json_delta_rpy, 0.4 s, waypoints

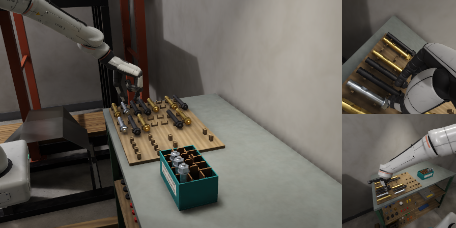R 610 248 91, 1 -1 -100, 100 -9 1, 11, tips 21 43 177, 22 90 179, 9 61 103, -14 56 91, -31 57 81. Base. Camera 284 -982 553, 35 85 -40, 92 -39 -3

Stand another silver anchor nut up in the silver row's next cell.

{"arm": {"position": {"x": -14.9, "y": 41.2, "z": -14.0}, "rotation": {"roll": 0.5, "pitch": -0.3, "yaw": 0.0}, "grip": 0.17, "thumb": {"thumb_x": 0.1, "thumb_y": -8.3, "thumb_z": -0.2}, "index": {"index_x": -0.4, "index_y": 7.6, "index_z": -1.3}, "middle": {"middle_x": 0.0, "middle_y": 1.0, "middle_z": 3.0}, "ring": {"ring_x": 0.0, "ring_y": 0.0, "ring_z": 3.0}, "little": {"little_x": 0.0, "little_y": -0.1, "little_z": 3.1}}, "base": {"forward": 0.0, "left": 0.2, "turn_left": 0.0}}
